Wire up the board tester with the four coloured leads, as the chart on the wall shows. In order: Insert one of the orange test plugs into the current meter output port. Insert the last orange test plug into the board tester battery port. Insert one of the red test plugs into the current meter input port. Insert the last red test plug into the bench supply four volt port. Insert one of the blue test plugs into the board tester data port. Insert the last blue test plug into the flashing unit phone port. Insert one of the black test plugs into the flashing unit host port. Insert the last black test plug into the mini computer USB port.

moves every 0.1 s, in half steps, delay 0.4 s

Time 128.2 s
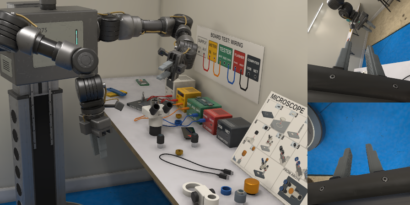C519 R455650548514599500557492418029e388558557 L506607635443510419487597522029e540580755

R501500501 L501500501 B500500457
B500500464
L500500503500498500500 B500500470
R501498501 B500500477
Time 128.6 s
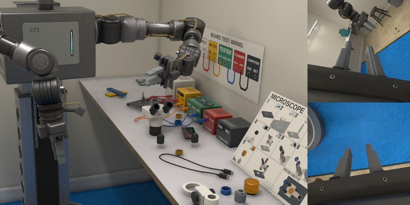C519 R433650540514599498544492411029e366558560 L497607618431510428490597523029e549580729

L501500501 B500500485
R503500500500498500500 L503500503 B500500493
R503500500 B502500498
B509500500
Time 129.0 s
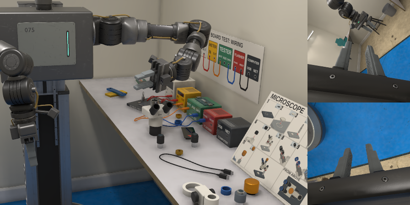C519 R416650536514599496534492406029e354558563 L488607608424510435493597524029e552580714

R500500500 B517500501
B526500501
B534500500
B542500500
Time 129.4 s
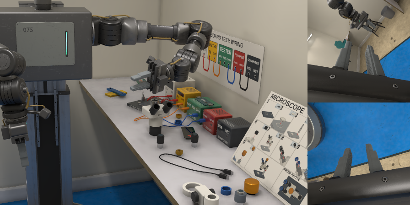C519 R414650535514599496533492406029e353558562 L487607605423510437493597524029e553580711

B548500500
L500500497 B554500500
B559500500
B563500500
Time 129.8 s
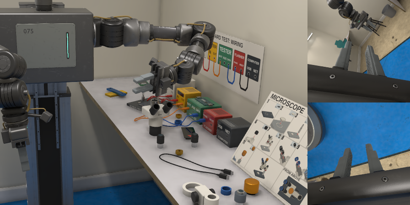C519 R418650521514599496533492406029e357558549 L492607591423510437493597524029e557580697

B566500500
B569500500
B569500500
B569500500
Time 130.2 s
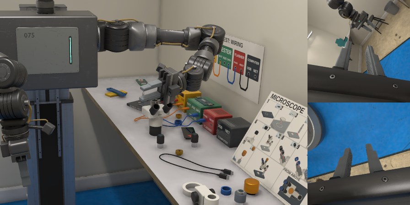C519 R425650500514599496533492406029e365558524 L498607570423510437493597524029e564580673

B567500500
B565500500
B561500500
B558500500
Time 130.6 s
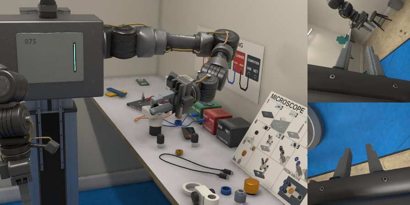C519 R435650467514599496533492406029e374558495 L509607537423510437493597525029e574580644

B552500500
B547500500
B539500500
B531500500
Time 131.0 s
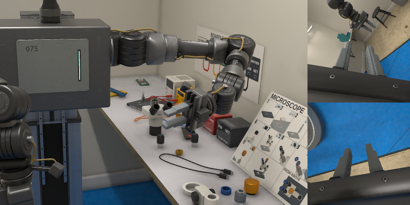C519 R443650444514599496533492406029e382558469 L516607514423510437493597525029e582580617

B523500500
B515500500
hold
B501500503
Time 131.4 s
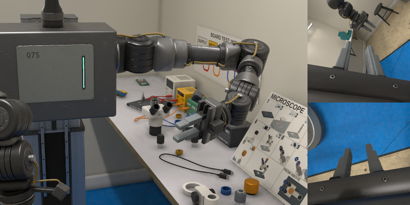C519 R449651424514599497533492406029e388558452 L522607494423511437493597525029e587580600

B500500509
B500500517
B499500524
R503500500 L503500500 B500500531
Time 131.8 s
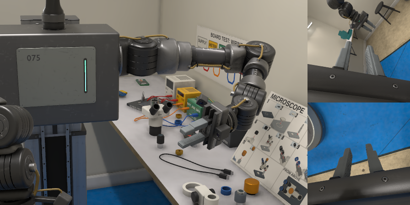C519 R451651421514599497534492406029e389558448 L524607491423510437493597525029e588580597

B500500537
R501498501 B500500543
L500500503 B500500549
R501500501 B500500554
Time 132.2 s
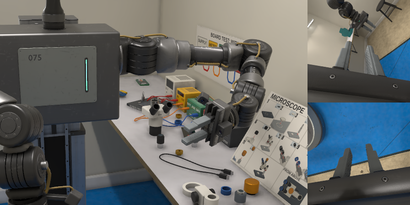C519 R459651422514599497539492408029e398558446 L528607496427511432492597524029e587580608

B500500559
B500500565
B500500570
L500500503 B500500573
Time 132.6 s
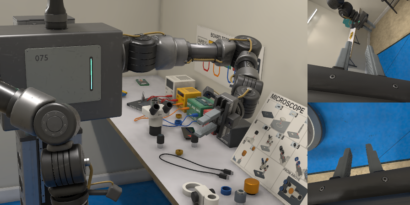C519 R480650428514599499551492414029e418558443 L538607511437510423488597523029e580580631

B500500574
R500500500 B500500578
B500500580
B500500582
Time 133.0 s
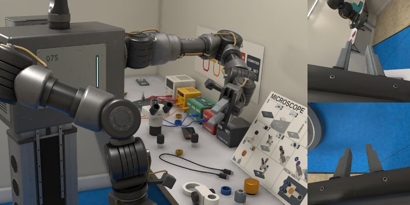C519 R509650442514599502567492426029e445558444 L549607535454510412484597520029e565580662

B500500583
B500500583
B500500583
B500500582
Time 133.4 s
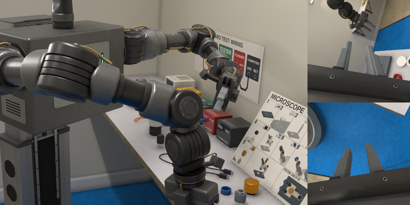C519 R543650469513599506585492447029e477558452 L556607569479510403479597515029e540580693

B500500581
B500500578
B500500575
B500500573
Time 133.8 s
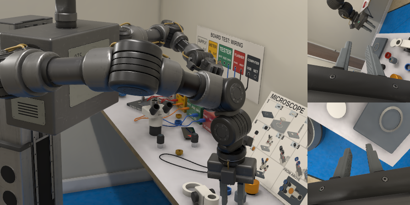C519 R563650497511599509594492468029e507558469 L554607598502510401476597510029e507580717

B500500569
B500500563
B500500560
B500500555
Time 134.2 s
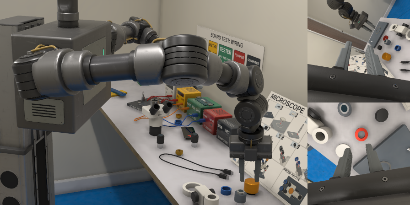C519 R579650535509599511599492494029e530558490 L544607630528510405475597503029e472580732

B500500548
R500500497 L501500499 B500500542
B500500537
B500500530
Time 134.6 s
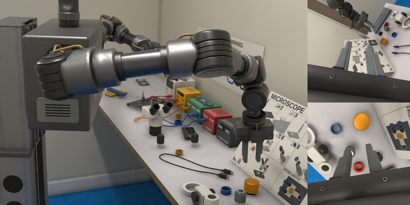C519 R584650561507599512599492510029e544558510 L533607649543510410475597499029e442580737

L500498497 B500500523
R500500497 B500500516
L503500497 B500500509
hold
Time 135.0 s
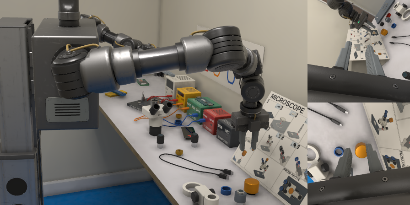C519 R585650582505599513597492523029e551558524 L522607662555510417475597496029e424580738

L501500499
hold
hold
R490514505499488499500
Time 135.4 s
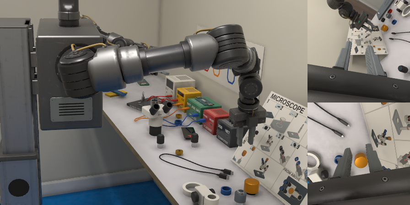C519 R584650587505599513596492526029e552558527 L520607665557510419475597495029e419580737

R479530511497474497500
R471538515495460493500
R465540515494448492500
R463544515493440493500
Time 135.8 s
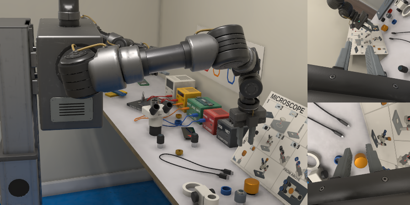C519 R584651587505599513595492530029e552558528 L520607665557510419475597495029e419580737

R463546515493436493500
R476548519495442493500
R488552519496450496500
R505546518497472497500e499542528
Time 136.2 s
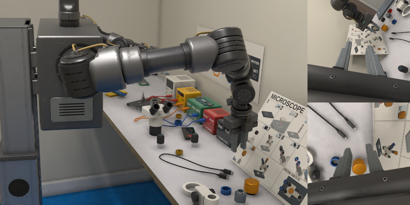C519 R577660590505599511578489562029e552561533 L520607665557510419475597495029e419580737

R516536515
R513520506
R506506500
hold
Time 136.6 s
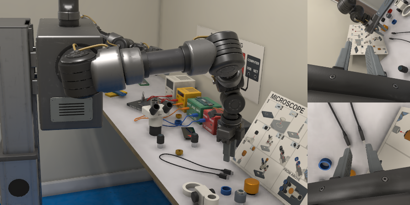C519 R574671594505599509551490585029e552568539 L520607665557510419475597495029e419580737

hold
R503520503500498500488
R504542504
R504546504500498500500
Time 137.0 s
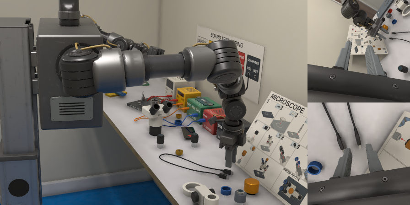C519 R576674595505599509551490585029e551570541 L520607665557510419475597495029e419580737

R503538503
R501522501e497524500
R500510500500500500483e501522496
hold
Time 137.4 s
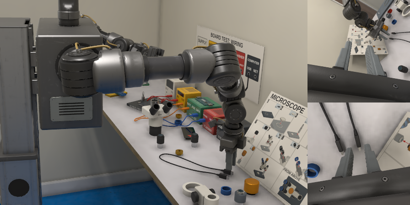C519 R576679596505599509550490586017e551576543 L520607665557510419475597495029e419580737

hold
R500500500
R500496500
R500476500
